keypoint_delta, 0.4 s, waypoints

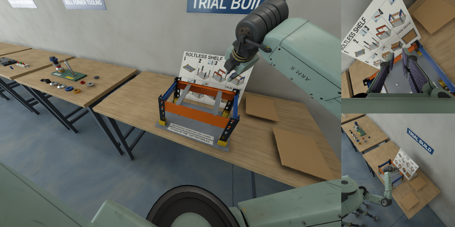R 258 222 465, 26 75 61, 51 43 -74, 20. Base. Head 23 45. Camera 502, 0 70 71, 100 0 0

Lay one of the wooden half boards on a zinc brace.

R538516510526461523494484527 B500500500 E499500
